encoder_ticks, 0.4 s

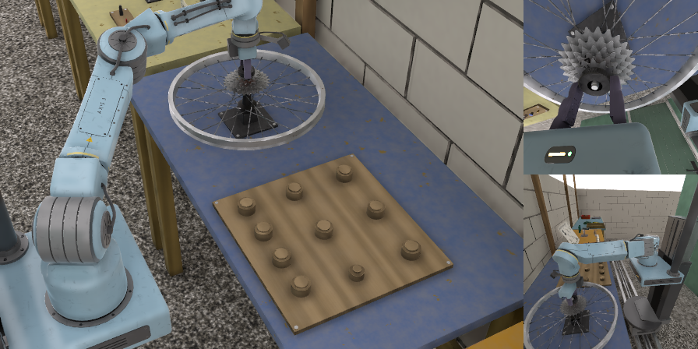R joints -62 74 -79 57 36 108 167, 594 407 967, 1 -1 -100, -25 -97 1, 41. Torso joints 536. Base. Camera -16 -909 1949, 33 66 -67, 89 -45 -1
1337,2893,1154,2693,2453,3274,3952,41,536,0,0,2048

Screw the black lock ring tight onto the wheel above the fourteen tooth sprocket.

1342,2890,1169,2701,2449,3264,3909,54,535,0,0,2048
